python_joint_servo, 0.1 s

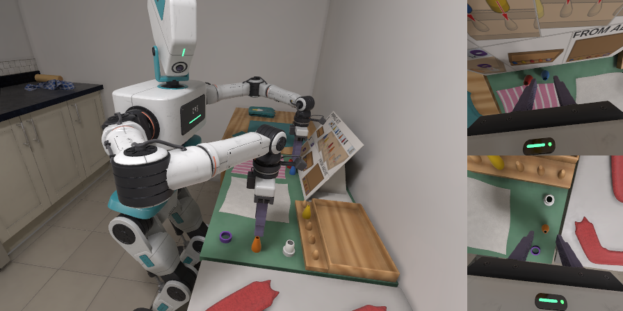R joints 102 49 -99 110 -82 88 -129, 431 -213 103, 0 1 -100, 15 -99 -1, 60. L joints 97 49 -98 88 -86 87 -133, 514 287 79, 0 0 -100, 13 -99 0, 45. Torso joints 303. Base. Camera 475 -746 577, -21 87 -45, 96 26 5
right.servo_j([1.786, 0.862, -1.727, 1.917, -1.433, 1.528, -2.246])
right.gripper.move(0.060)
left.servo_j([1.688, 0.849, -1.708, 1.541, -1.497, 1.522, -2.321])
left.gripper.move(0.045)
torso.move(0.303)
base.move(0.000, 0.000, 0.000)

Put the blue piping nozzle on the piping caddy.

right.servo_j([1.786, 0.860, -1.727, 1.916, -1.433, 1.528, -2.246])
left.servo_j([1.677, 0.849, -1.711, 1.541, -1.503, 1.510, -2.321])
